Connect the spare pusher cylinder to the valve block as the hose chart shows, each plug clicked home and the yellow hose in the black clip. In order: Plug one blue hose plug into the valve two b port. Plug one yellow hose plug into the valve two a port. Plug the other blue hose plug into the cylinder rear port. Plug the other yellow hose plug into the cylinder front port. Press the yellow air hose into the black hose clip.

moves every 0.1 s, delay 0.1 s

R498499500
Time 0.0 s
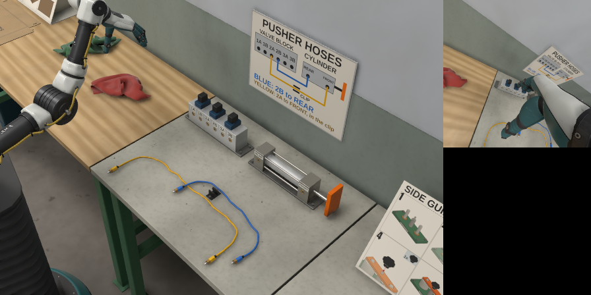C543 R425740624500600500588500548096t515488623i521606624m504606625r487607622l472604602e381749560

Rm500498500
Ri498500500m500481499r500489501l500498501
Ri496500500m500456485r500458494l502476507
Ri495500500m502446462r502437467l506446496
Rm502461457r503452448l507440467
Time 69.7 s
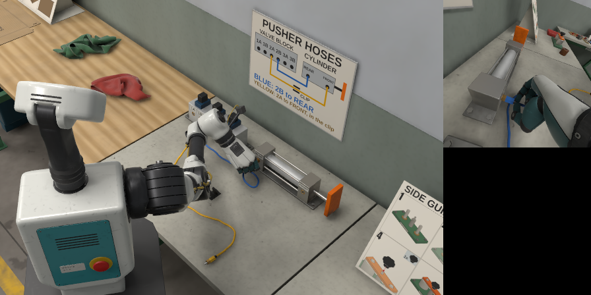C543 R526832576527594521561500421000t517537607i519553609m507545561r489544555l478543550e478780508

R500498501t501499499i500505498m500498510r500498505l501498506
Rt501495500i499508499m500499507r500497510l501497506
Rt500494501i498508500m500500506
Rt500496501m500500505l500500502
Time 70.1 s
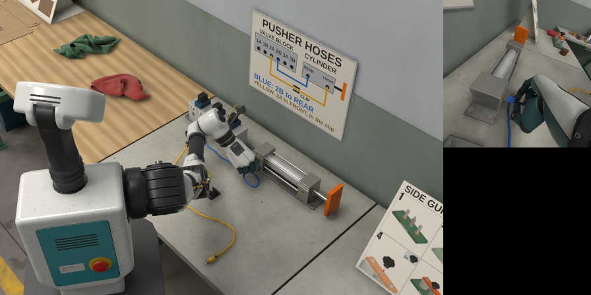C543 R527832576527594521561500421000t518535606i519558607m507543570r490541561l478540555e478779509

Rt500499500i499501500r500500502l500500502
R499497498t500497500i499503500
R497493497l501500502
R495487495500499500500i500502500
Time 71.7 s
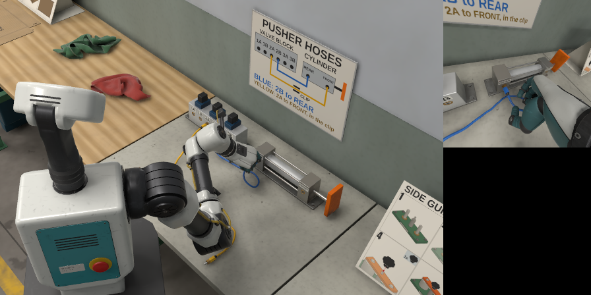C543 R519821570495594534600506499010t518529606i518565608m507543575r490540566l478539560e494796476

R490499499497456505500
R490499498496455505500
R490499496496455504500
R490500494496455503500
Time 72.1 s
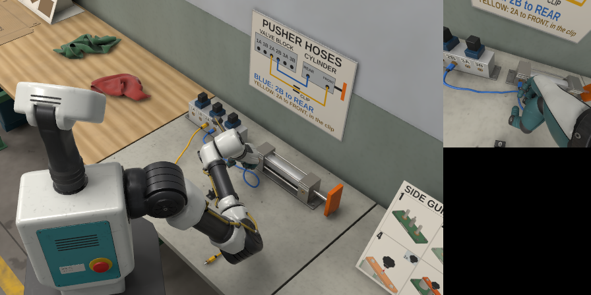C543 R514822569471594518581514557010t518529606i518565608m507543575r490540566l478539560e513788466

R489501491496455503500
R491501488497456504500
R492501485499457504500
R493502482500458504500
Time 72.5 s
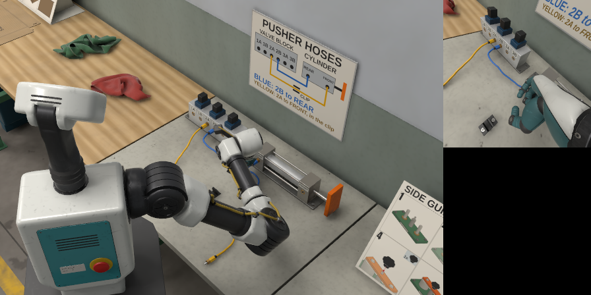C543 R510822565464593491530520593010t518529606i518565608m507543575r490540566l478539560e527776465

R494503478502460504500
R495503476503462505500
R496503473503464506500
R497503471503464507500
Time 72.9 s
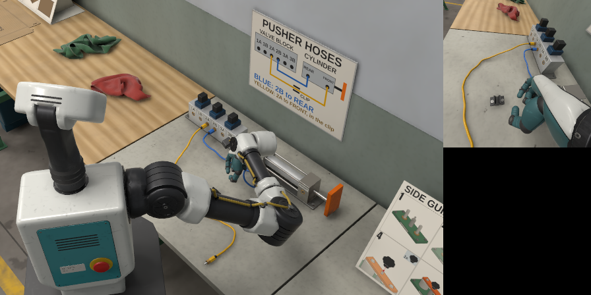C543 R507824555470592474473518595010t518529606i518565608m507543575r490540566l478539560e533767465

R497504470503467507500
R497504470503469507500
R497505470502471507500
R497505471502472506500
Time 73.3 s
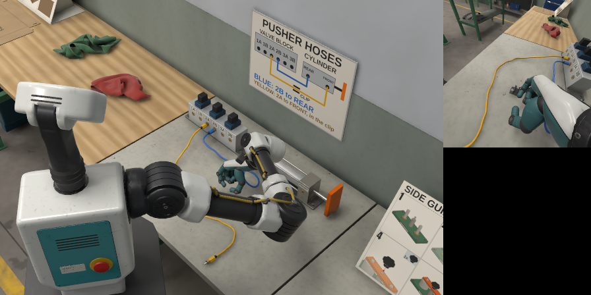C543 R506826543477591466430509571010t518529606i518565608m507543575r490540566l478539560e535764466

R497504474501475505500
R497503477500477504500
R496503481500480503500
R495504484500481502500
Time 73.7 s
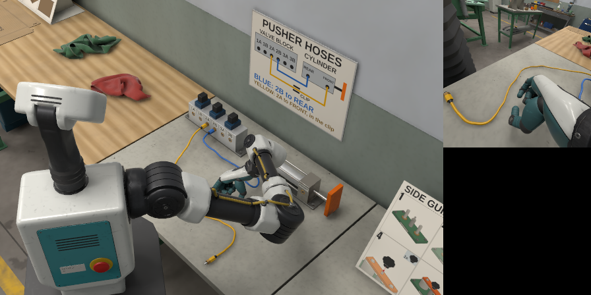C543 R505829532483590461409501541010t518529606i518565608m507543575r490540566l478539560e533767466

R495503488499484501500
R495502491499488500500
R497500494499493499500
R498499498
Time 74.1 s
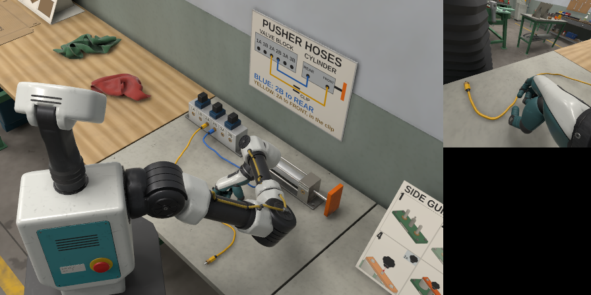C543 R503830526491590457402499520010t518529606i518565608m507543575r490540566l478539560e529772468

hold
R499499500500500500500
hold
hold
hold
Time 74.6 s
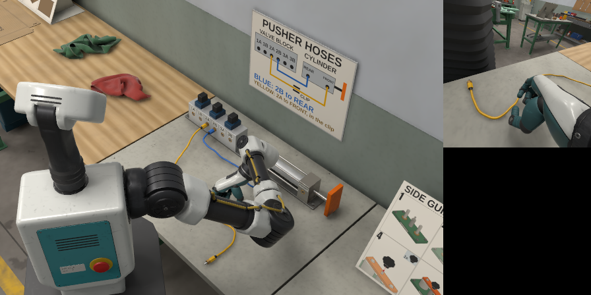C543 R503831526493590457401500517010t518529606i518565608m507543575r490540566l478539560e528773468

hold
hold
R499499500
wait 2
R499498500
hold
B501501497
B504505489
B509511477
B513517464
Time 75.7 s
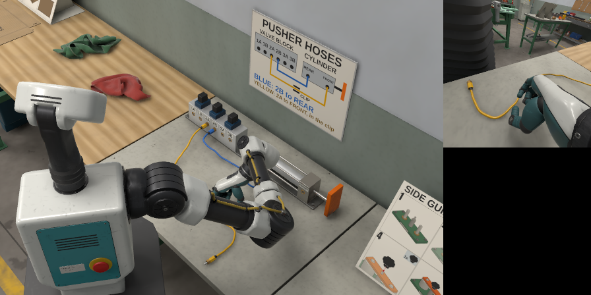C543 R504831525492590457402500518010t518529606i518565608m507543575r490540566l478539560e528773467

B517522453
B522526443
B526529435
B528532428
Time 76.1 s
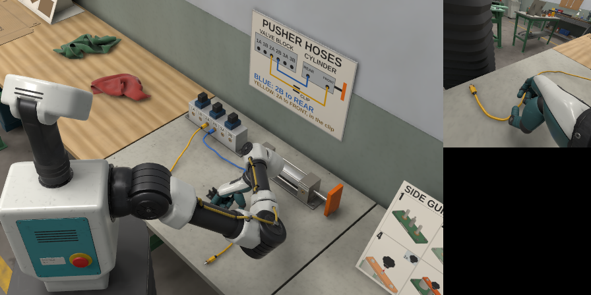C543 R504830519487590459405500531010t518529606i518565608m507543575r490540566l478539560e521773459

B529534424
B530534422
B531535421
B530534423
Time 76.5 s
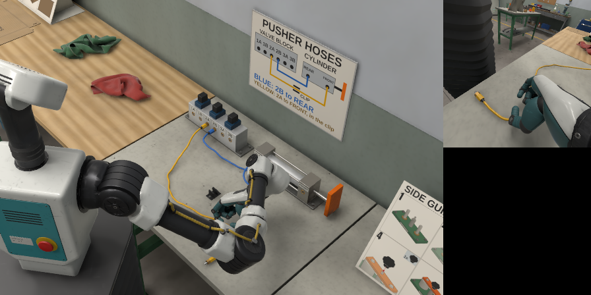C543 R504831510478590463414500551010t518529606i518565608m507543575r490540566l478539560e507773447

B527531430
B525529435
B522526443
B518522451
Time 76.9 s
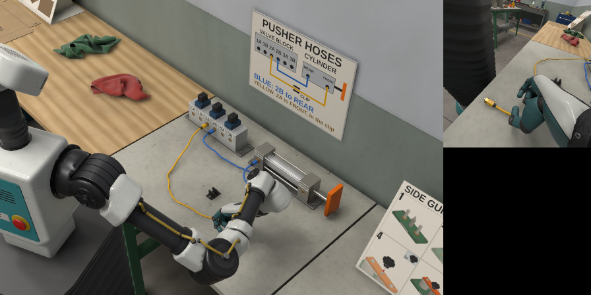C543 R502831502470590468427500568010t518529606i518565608m507543575r490540566l478539560e491773439

B513516464
B509511475
B505506488
hold
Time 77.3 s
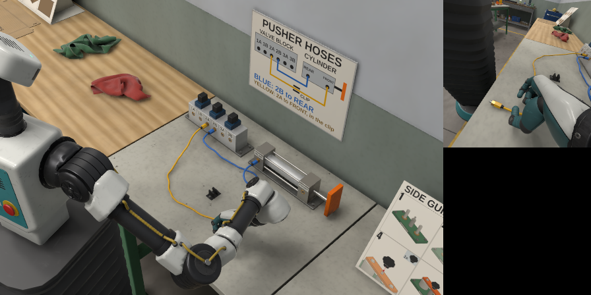C543 R500831497467590472436500576010t518529606i518565608m507543575r490540566l478539560e482773436

hold
hold
hold
hold
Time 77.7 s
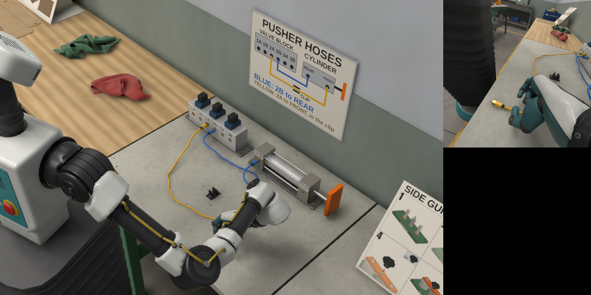C543 R500831496466590472436500577010t518529606i518565608m507543575r490540566l478539560e482773436

hold
hold
hold
R496503496
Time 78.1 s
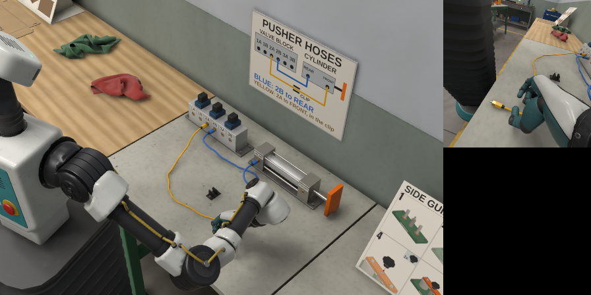C543 R500831497467590472436500577010t518529606i518565608m507543575r490540566l478539560e482773436

R492508493
R488515489
R488519489
R490519492500499500500
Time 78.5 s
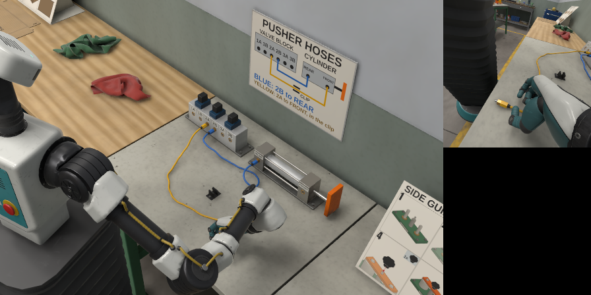C543 R497836493466590472436500577010t518529606i518565608m507543575r490540566l478539560e480774433

R494517495t500505500i500495500
R497513498
R499509500i501495500
Ri501495500
